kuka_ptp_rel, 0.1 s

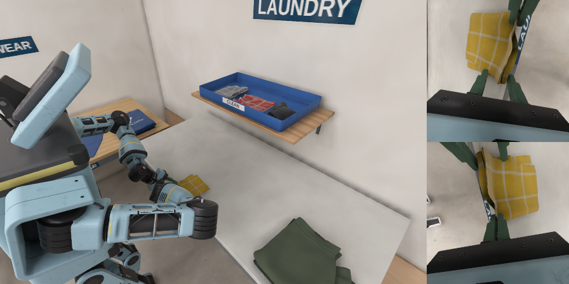R joints 77 27 -116 116 -161 65 20, 379 -57 20, 52 21 -82, 84 1 54, 3. L joints 79 24 -121 116 11 -70 28, 384 56 23, 62 -19 -76, -77 -1 -63, 42. Torso joints 517. Base. Camera 113 -701 860, 48 64 -59, 77 -63 -6

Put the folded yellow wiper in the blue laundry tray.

R: GRIP(0.0)
L: PTP_REL {A1 -0.42, A2 -0.11, A3 -0.10, A4 0.26, A5 -0.44, A6 -0.53, A7 0.24}
L: GRIP(23.7)
